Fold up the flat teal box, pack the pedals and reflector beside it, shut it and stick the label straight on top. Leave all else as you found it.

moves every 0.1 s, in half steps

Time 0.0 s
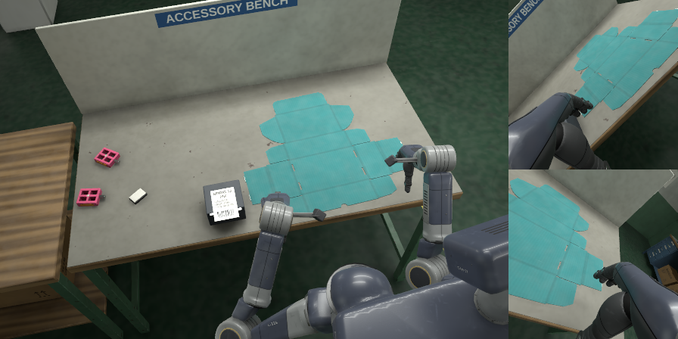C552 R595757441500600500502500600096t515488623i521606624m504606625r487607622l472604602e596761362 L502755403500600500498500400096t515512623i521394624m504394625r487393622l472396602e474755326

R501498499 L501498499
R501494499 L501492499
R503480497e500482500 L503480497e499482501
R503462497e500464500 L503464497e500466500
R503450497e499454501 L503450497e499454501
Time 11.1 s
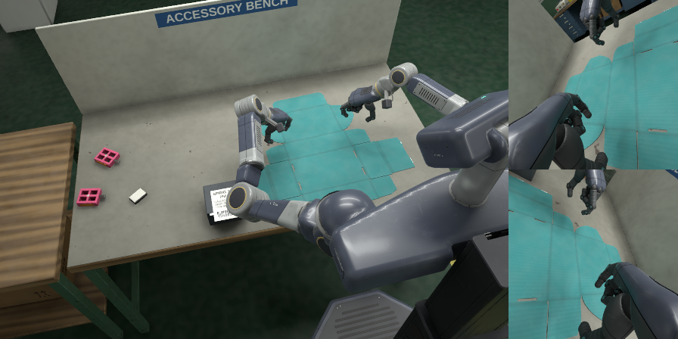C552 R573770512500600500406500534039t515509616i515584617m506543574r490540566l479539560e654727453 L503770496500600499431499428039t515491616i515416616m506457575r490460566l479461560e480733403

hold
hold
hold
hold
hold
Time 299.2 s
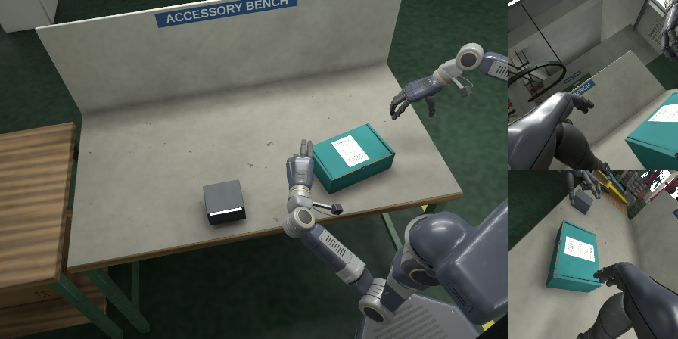C552 R611746491500600500400500501096t515488623i521606624m504606625r488607621l472602603e705700458 L522751450508561579494579439096t515512623i524394624m507394626r490460566l478460559e565776350

hold
hold
hold
hold
hold
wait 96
done
